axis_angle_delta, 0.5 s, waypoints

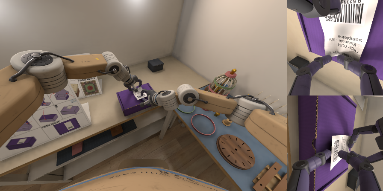R 490 4 904, 62 47 -63, 56 31 77, 13, tips 0 -16 146, 0 13 147. L 587 43 895, 44 -30 -85, -39 78 -48, 9, tips 0 11 144, 0 -14 146. Base. Head 0 49. Camera 99 0 1365, 66 0 -75, 0 -100 0

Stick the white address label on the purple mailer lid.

right position: -0.6 -0.4 0.0; rotation: -0.55 0.71 0.44 0.4; gripper: 1.1; thumb: 0.0 0.2 0.0; index: 0.0 -0.1 0.0
left position: -0.1 0.2 -1.1; rotation: 0.65 0.60 -0.47 0.7; gripper: 3.7; thumb: 0.0 2.9 0.7; index: 0.0 0.0 0.0
base: 0.0 0.0 0.0
